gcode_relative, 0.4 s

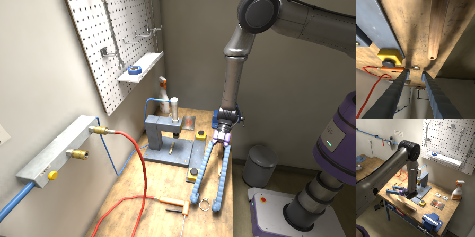R 678 367 43, 15 86 -50, -99 17 0, 60. Camera 685 735 761, 19 -76 -61, -97 -22 -3

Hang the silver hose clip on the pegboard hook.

G91 G1 X0.5 Y-0.3 Z-3.0
